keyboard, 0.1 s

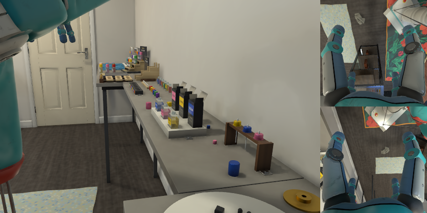R -278 -3 642, 0 100 0, -80 0 60, 126, tips 0 -73 123, 72 0 123, 0 72 123, -72 0 123. L -551 8 879, 0 100 0, 80 0 -60, 126, tips 0 73 123, 73 0 123, 0 -73 123, -73 0 123. Base. Camera 321, 0 25 97, 100 -1 0

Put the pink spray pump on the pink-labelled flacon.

B 5 2 -3.2
